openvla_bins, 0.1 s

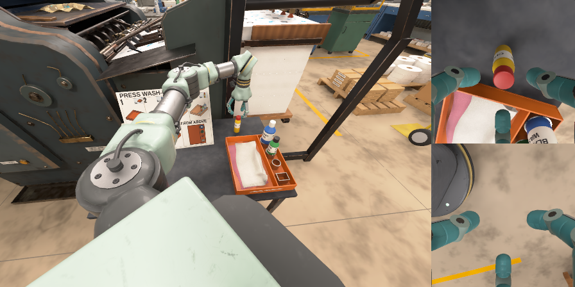R 442 383 185, 1 67 74, 72 51 -48, 55, tips 0 -35 146, 31 18 146, -31 18 146. L 123 -163 762, 1 66 75, 56 -62 55, 54, tips 0 35 146, 30 -17 147, -30 -18 147. Base. Head 49 48. Camera 597, 0 -67 -75

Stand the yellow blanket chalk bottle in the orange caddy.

128 128 128 128 128 128 99 128 128 128 128 128 128 128 128 128 128 133 133 128 128 128 81 128 126 128 126 129 128 130 129 128 128 128 128 128 128
